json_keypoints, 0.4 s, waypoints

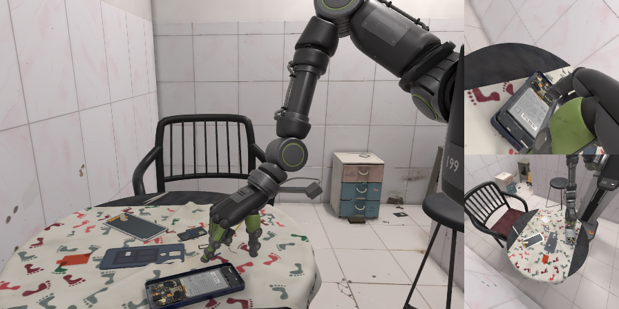R 439 -107 52, 12 8 -99, 84 53 14, 59, tips 17 -1 114, 17 100 109, 6 50 70, -12 46 64, -26 44 58. Camera 399 429 383, 6 -96 -26, -100 -6 -1
{"arm": {"points": [424.7, -116.0, 171.2, 405.7, -127.9, 46.8, 472.3, -86.1, 58.0], "thumb": [16.5, -0.8, 113.6], "index": [17.0, 99.7, 109.1], "middle": [6.3, 49.7, 70.5], "ring": [-12.3, 46.4, 63.7], "little": [-25.7, 43.6, 57.9]}}

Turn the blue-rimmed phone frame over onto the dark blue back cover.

{"arm": {"points": [437.5, -122.5, 175.0, 428.6, -121.6, 51.4, 487.2, -104.8, 62.9], "thumb": [16.6, 11.4, 113.2], "index": [17.0, 85.9, 112.5], "middle": [6.1, 49.7, 70.9], "ring": [-12.2, 46.4, 63.6], "little": [-26.0, 43.5, 57.9]}}
